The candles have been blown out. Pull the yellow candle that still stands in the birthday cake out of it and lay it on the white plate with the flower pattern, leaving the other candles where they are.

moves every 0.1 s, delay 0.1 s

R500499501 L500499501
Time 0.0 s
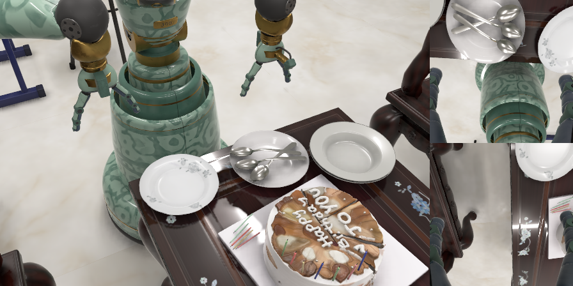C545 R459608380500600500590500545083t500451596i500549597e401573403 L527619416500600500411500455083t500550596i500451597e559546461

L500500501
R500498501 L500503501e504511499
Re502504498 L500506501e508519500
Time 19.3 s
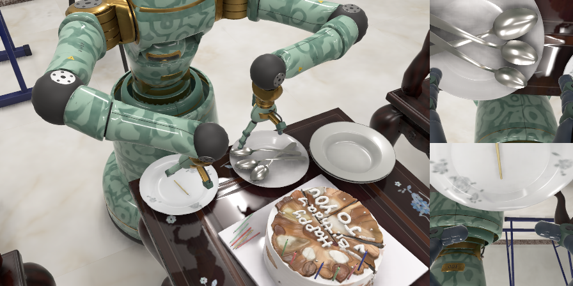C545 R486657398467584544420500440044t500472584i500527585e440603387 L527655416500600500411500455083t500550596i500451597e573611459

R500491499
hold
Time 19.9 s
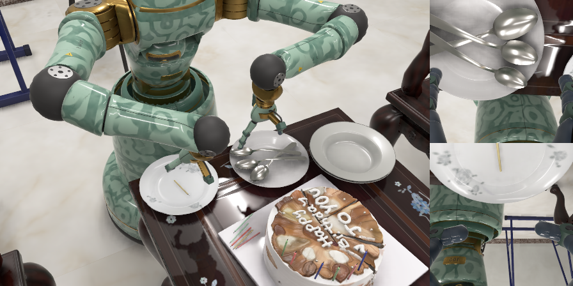C545 R486654398467584544420500440044t500472584i500527585e440601387 L527655416500600500411500455083t500550596i500451597e573611459

hold
hold
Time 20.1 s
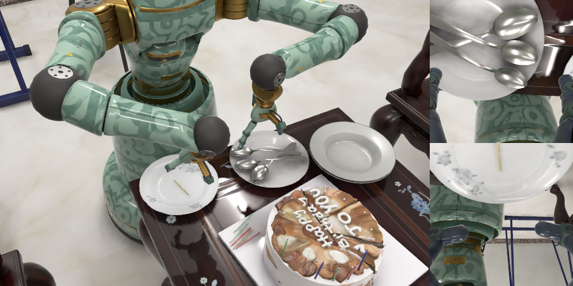C545 R486654398467584544420500440044t500472584i500527585e440601387 L527655416500600500411500455083t500550596i500451597e573611459

hold
hold
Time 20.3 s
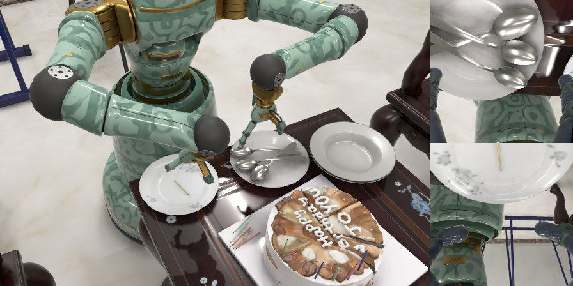C545 R486654398467584544420500440044t500472584i500527585e440601387 L527655416500600500411500455083t500550596i500451597e573611459

done
